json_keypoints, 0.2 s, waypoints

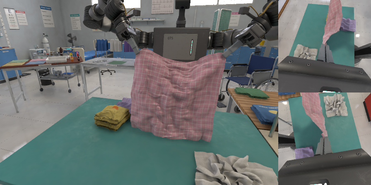R 541 -204 1189, 18 52 -84, 98 -8 16, 2. L 566 159 1190, 9 -70 -71, -98 7 -19, 2. Base. Camera 1242 -55 1277, -91 -18 -37, -19 98 0
{"right": {"points": [519.1, -265.9, 1289.8, 529.8, -203.1, 1187.5, 551.3, -204.9, 1191.0]}, "left": {"points": [555.0, 242.4, 1275.2, 554.9, 159.6, 1187.6, 576.1, 158.1, 1191.7]}, "base": [0.0, 0.0, 0.000]}

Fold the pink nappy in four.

{"right": {"points": [487.0, -257.6, 1320.9, 493.6, -191.2, 1220.6, 514.8, -193.5, 1222.7]}, "left": {"points": [527.5, 269.4, 1304.2, 522.0, 183.0, 1220.4, 541.9, 182.2, 1222.3]}}
